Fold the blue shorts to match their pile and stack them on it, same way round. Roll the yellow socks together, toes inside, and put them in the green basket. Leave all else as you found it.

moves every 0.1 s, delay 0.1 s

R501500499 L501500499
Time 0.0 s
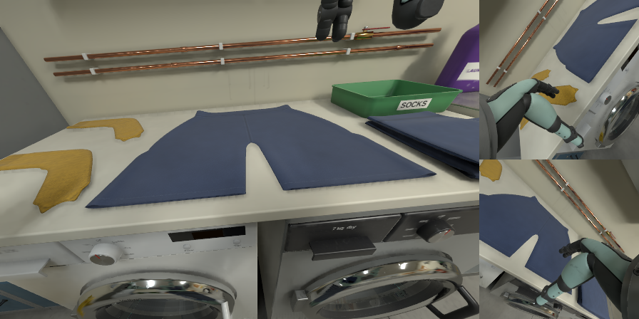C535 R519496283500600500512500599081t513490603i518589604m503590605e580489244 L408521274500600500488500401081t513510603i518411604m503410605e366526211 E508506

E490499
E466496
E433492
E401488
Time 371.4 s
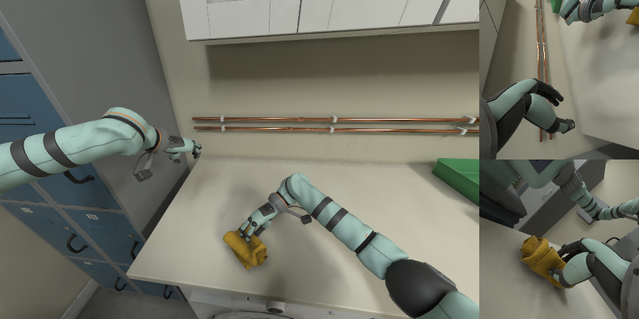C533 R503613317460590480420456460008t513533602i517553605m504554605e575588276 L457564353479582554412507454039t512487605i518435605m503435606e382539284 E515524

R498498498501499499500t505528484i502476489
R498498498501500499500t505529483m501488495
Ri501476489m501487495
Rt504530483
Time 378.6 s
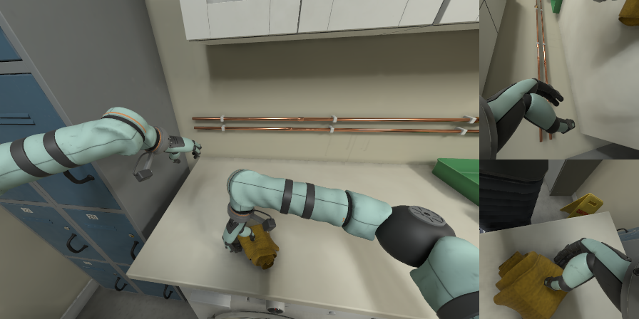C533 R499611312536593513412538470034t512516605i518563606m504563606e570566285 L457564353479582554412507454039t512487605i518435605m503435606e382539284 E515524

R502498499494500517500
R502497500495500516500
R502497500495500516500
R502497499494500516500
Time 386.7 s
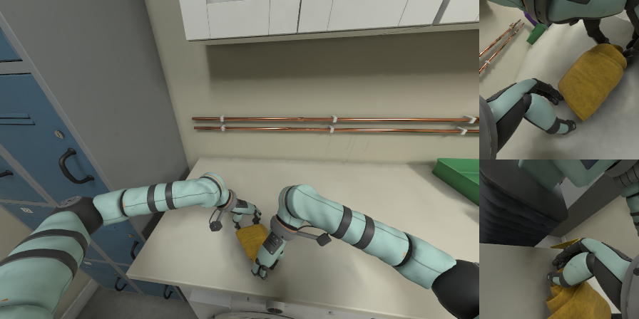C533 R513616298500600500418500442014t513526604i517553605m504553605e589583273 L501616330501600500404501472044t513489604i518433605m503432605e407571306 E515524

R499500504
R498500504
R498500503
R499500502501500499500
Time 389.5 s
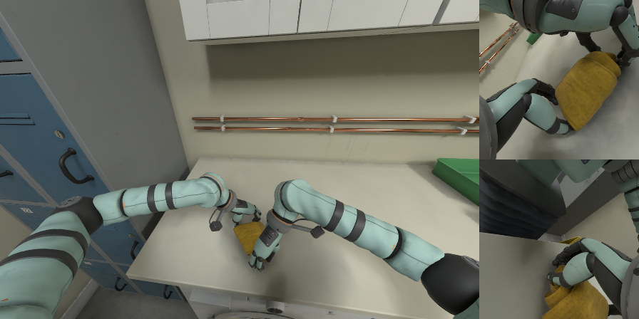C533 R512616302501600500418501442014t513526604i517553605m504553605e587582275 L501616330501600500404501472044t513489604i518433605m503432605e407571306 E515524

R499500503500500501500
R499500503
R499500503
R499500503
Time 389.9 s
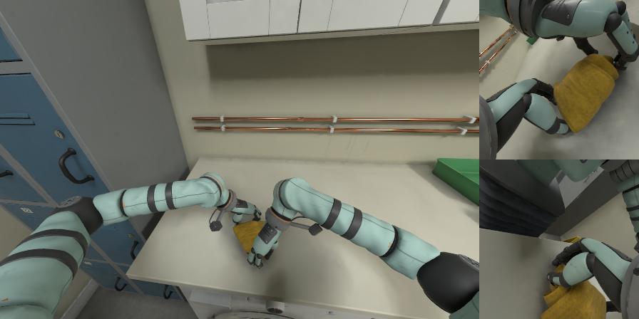C533 R511616304500600500418500442014t513526604i517553605m504553605e585582276 L501616330501600500404501472044t513489604i518433605m503432605e407571306 E515524

R498500503
R498500502
R499500502
R499500502
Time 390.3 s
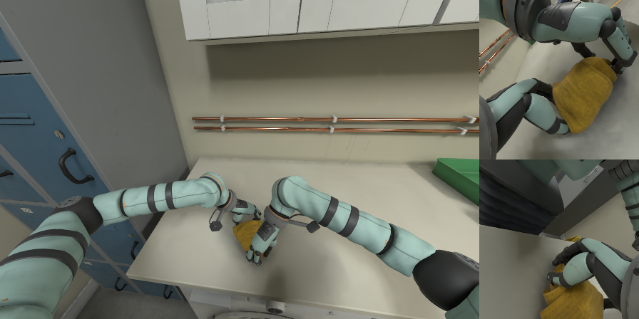C533 R511616305500600500418500442014t513526604i517553605m504553605e584581277 L501616330501600500404501472044t513489604i518433605m503432605e407571306 E515524

R499500501
hold
R500500500t499500500
hold
hold
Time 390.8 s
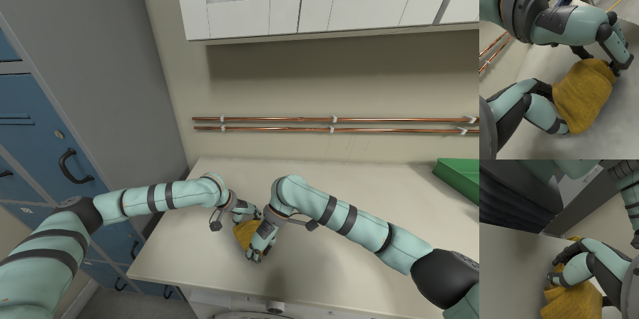C533 R510616306500600500418500442014t513526604i517553605m504553605e584581277 L501616330501600500404501472044t513489604i518432605m503432605e407571306 E515524

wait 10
Li501499500
Rt500501501
Rt500499501i500501500m500501500
R501498495 L499498502
R503496490499501500500t500499500 L498494506i500500501
R504495488499502500500t500497499i500503500m500502500 L496488508501500501500i499500500
R504494488500502500500t500500499i501500500m500500501 L493484508i499501500
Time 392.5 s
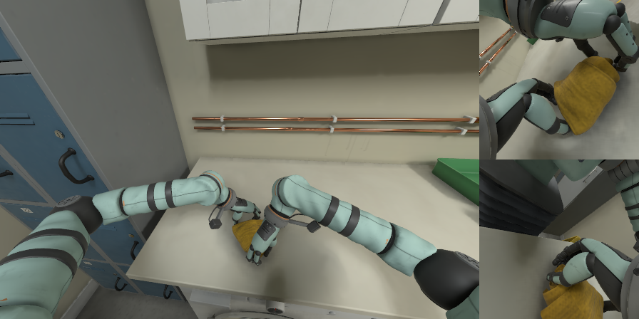C533 R511614303500600500417500444016t513525605i518554605m504554605e586581276 L500613332500600501404500472045t513489604i518432606m503432605e407569306 E515524

R502493491500503500500t500495499i500505500m500505500 L490479503503498502500
R501491496500503499500t500499500i500501500m500501500 L487475498505496502500
R500490499500502499500t500493500i500506500m500506500 L484472496506495502500
R499491500500502499500t500499500i500501500m500501500 L483472494506495502500
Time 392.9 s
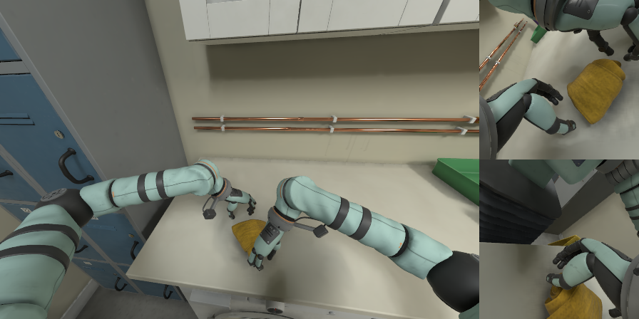C533 R512611301501600500415500447022t512522604i518557605m504557605e589578276 L495604333498600506405500468044t513489604i517432605m503432605e402561305 E515524

R499491501500503499500t500493500i500506500m500506500 L483474496506495502500
R499491502501503500500t500499500i500501500m500501500 L482477498505495503500
R499492502501503500500t500494500i500506500m500506500 L480479500506495503500
R499493502500503499500t500499500i500501500m500502500 L479481502507494502500
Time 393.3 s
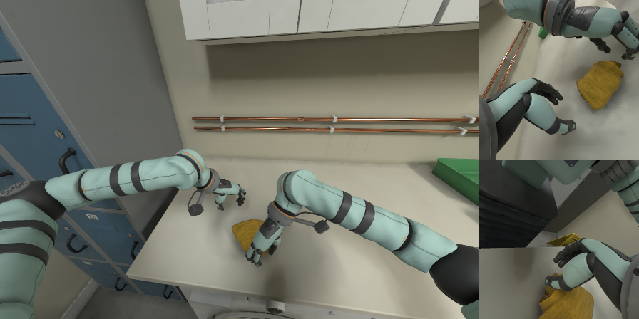C533 R512607302501600501413501450030t512518604i518561605m504561605e589576277 L487592332493599515408500461044t513489604i517432605m503432605e396553300 E515524

R498493502500503499500t500494500i500506500m500506500 L478482504507494502500
R498494503501503499500t500499500i500501500m500502500 L477483506506494502500
R499495504501503499500t500494500i500506500m500505500 L476484507506494502500
R499496504t500499500i500501500m500502500 L475485508507494503500
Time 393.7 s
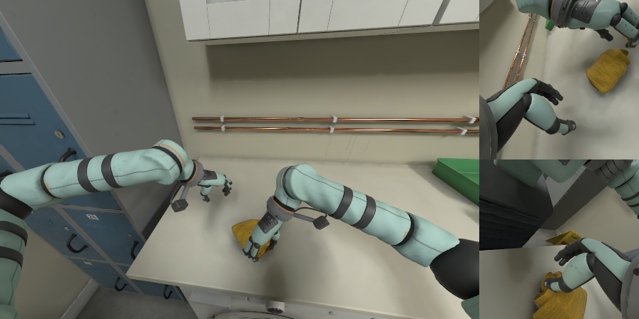C533 R511603304503600501411503455039t512514604i518565605m504566605e588573278 L475583336488596525413502451044t513489604i517432605m503432605e389546294 E515524

R498497504501503499500t500494500i500506500m500505500 L473487510507493503500
R497498505501504499500t500498500i500501500m500502500 L472488512507493502500
R497498506500503499500t501494500i500506500m500505500 L474490512506494502500
R497498507500502499500t501497500i500501500m500501500 L476493511506495502500
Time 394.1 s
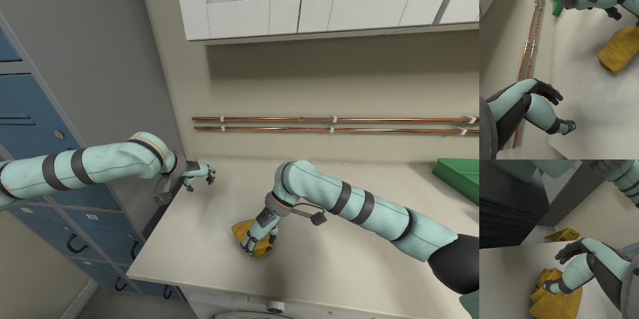C533 R510602306504600501409505459046t512510604i518569605m503569605e587571279 L464578341483593533417505444044t513489604i517432605m503432605e384542286 E515524

R497498508501503499500t500494500i500506500m500505500 L481495509505496502500
R497498509501503499500t500497500i500501500m500501500 L486497507503497502500
R496499510501503499500t500494500i500506500m500506500 L492498504502498501500
R496499510501503499500t500496500i500503500m500501500
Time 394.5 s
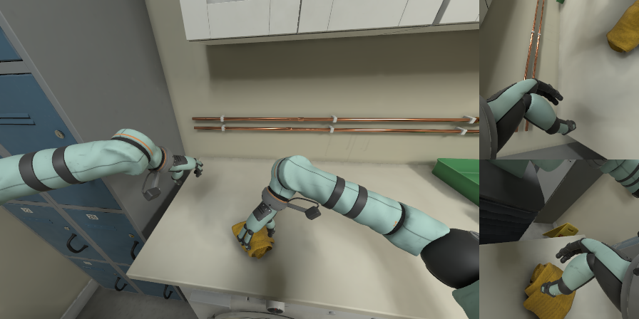C533 R508601310506600502408506462055t513505604i518573605m503573605e584570280 L456576345479590537420506440044t513489604i517432605m503432605e381540282 E515524

R497499509501502499500t500494500i500506500m500506500
R497499508501502499500t500495500i500505500m500502500
R498500506t500495500i500506500m500507500
R498500504501501500500t500491499i500507500m500511500
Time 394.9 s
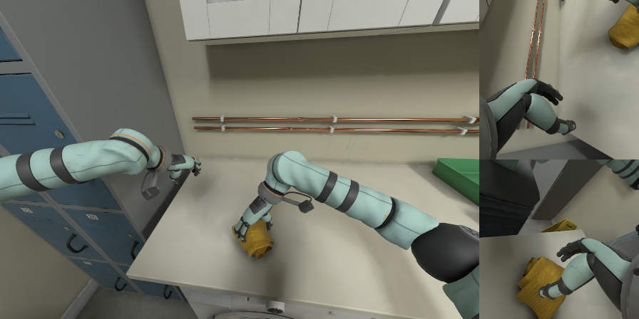C533 R507601315508600502406508466067t513499605i518579606m503577605e581569282 L456576345479590537421506439044t513489604i517432605m503432605e381540282 E515524

R499500502t500491499i500508499m500512500
R500500500500501500500i500506499
hold
hold
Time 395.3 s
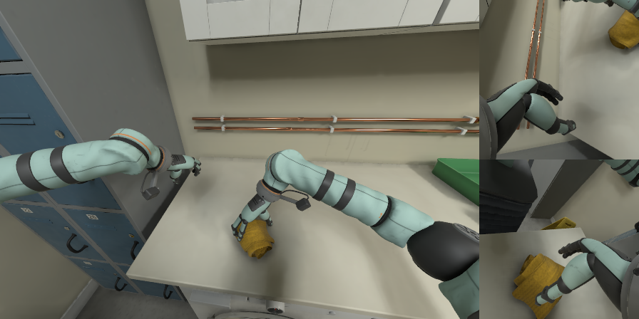C533 R506601316508600502406508467081t512490603i518588605m503589606e580568282 L456576345479590537421506439044t513489604i517432605m503432605e381540282 E515524

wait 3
L501500499
hold
hold
R500502500
R499505502
R499508503
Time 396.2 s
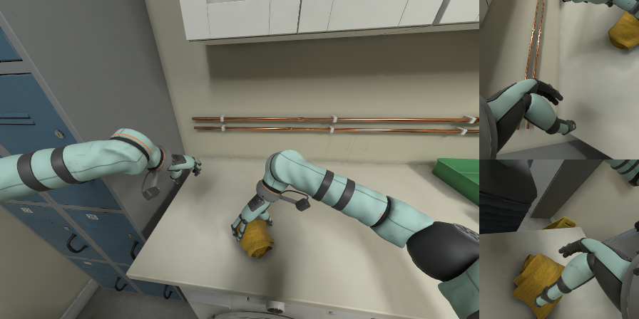C533 R506602317508600502406508467081t512489603i518588604m503590606e580569282 L456576345479590537421506439044t513489604i517432605m503432605e381540282 E515524

R499511504500500501500
R499512503
R499511501
R499511500
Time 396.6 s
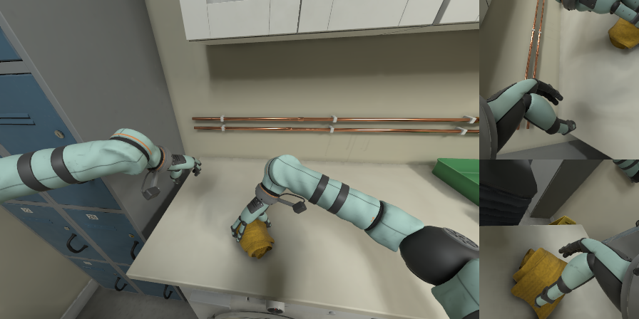C533 R505608318507600502406507467081t512489603i518588604m503590606e578572282 L456576345479590537421506439044t513489604i517432605m503432605e381540282 E515524

R500512500
R501513500
R500512499
R500510499
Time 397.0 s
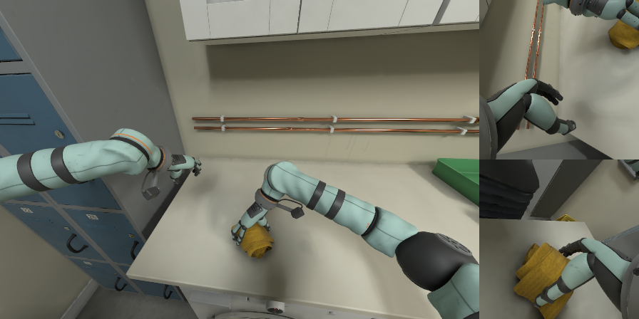C533 R505613319507600502406507467081t512489603i518589604m503590606e577575281 L456576345479590537421506439044t513489604i517432605m503432605e381540282 E515524

R500507499
hold
R501501499
hold
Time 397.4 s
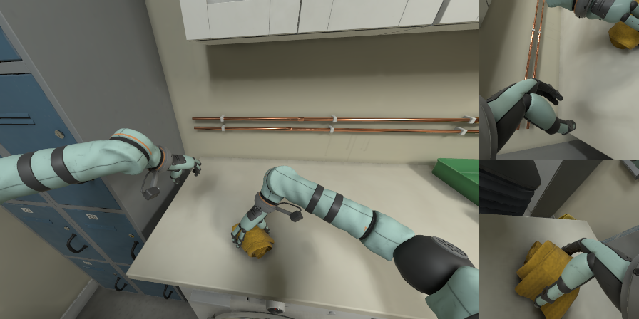C533 R505615319507600502406507467081t512489603i518589604m503590606e577577281 L456576345479590537421506439044t513489604i517432605m503432605e381540282 E515524

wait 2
Rt500502501i500498501m500497500
hold
Rt500504501i500499500m500499500
Rt500502501i500498501
Rt500516503i499490502m500495500
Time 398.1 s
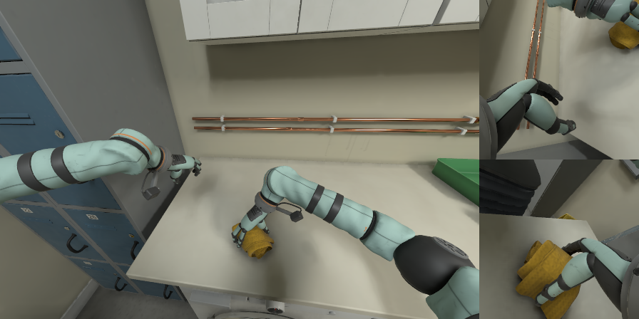C533 R506615319507600502406507467081t512493604i518586605m503588606e577577281 L456576345479590537421506439044t513489604i517432605m503432605e381540282 E515524

Rt501531502i499479503m500488500
Rt502541499i499473502m500484500
Rt502536496i499477499m500486500
Rt501519495i500487497
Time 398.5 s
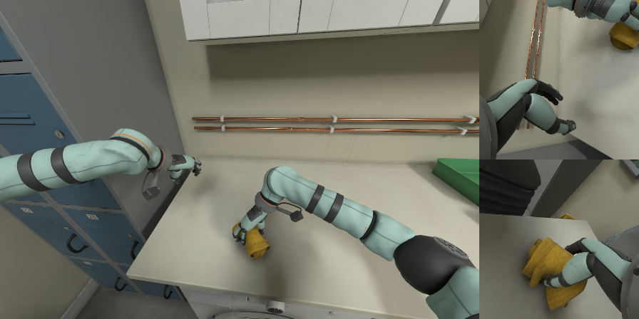C533 R506614319507600502406507467029t514527606i517563608m503573606e577577281 L456576345479590537421506439044t513489604i517432605m503432605e381540282 E515524

Rt501505497i500496498m500497499
Rt500487501i500507500m500504500
Rt499473501i501516500m500508500
Rt499471500i501517499m500509500
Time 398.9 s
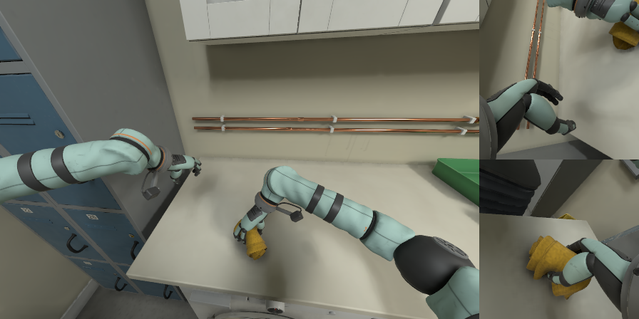C533 R506615319507600502406507467038t513520605i517568607m503574605e577577281 L456576345479590537421506439044t513489604i517432605m503432605e381540282 E515524

Rt499475498i501514498
Rt500488499i500506499
Rt500496499
Rt500501500m500499500
